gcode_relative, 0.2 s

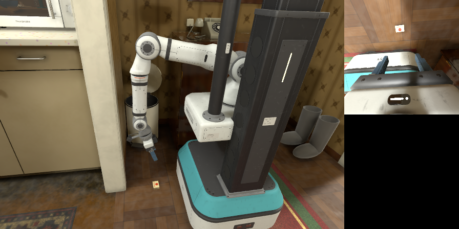R 134 369 259, 1 -32 -95, 100 2 0, 75. Camera -738 451 1010, 85 -17 -50, -17 -98 4

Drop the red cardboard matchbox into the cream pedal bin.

G91 G1 X-4.3 Y5.5 Z-46.7 A1.8 B0.3 C1.3 S75.0
